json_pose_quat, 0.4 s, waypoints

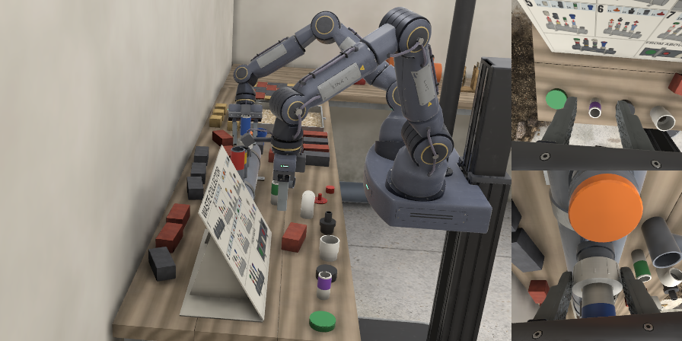R 561 -193 152, -7 54 -84, -99 -13 0, 52. L 421 459 252, 0 0 -100, 0 -100 0, 43. Base. Camera 415 1753 859, 5 -92 -38, -100 -7 5
{"right": {"position": [0.561, -0.193, 0.152], "rotation": [0.189, -0.720, 0.632, 0.214], "gripper": 0.052}, "left": {"position": [0.421, 0.459, 0.252], "rotation": [0.001, -1.000, 0.001, 0.000], "gripper": 0.043}, "base": [0.000, 0.000, 0.000]}

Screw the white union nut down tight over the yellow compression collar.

{"right": {"position": [0.558, -0.191, 0.149], "rotation": [0.247, -0.478, 0.831, 0.142], "gripper": 0.046}, "left": {"position": [0.421, 0.460, 0.252]}, "base": [0.000, 0.000, 0.001]}
